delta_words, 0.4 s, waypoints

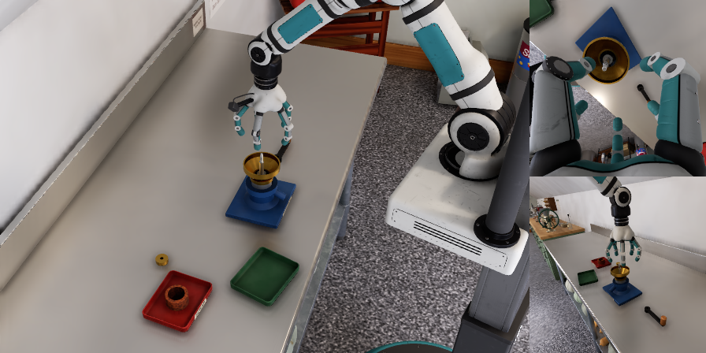R 6 1110 1450, 0 100 0, 32 0 95, 108, tips 0 -62 147, 59 -19 147, 36 50 147, -36 50 147, -59 -19 147. Base. Camera 1335, 0 66 75, 100 0 0

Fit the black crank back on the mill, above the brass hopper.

R right 35 down 55 away 128 cw 1 open 1t500500500i501500500r500500500l500500500 B500500500
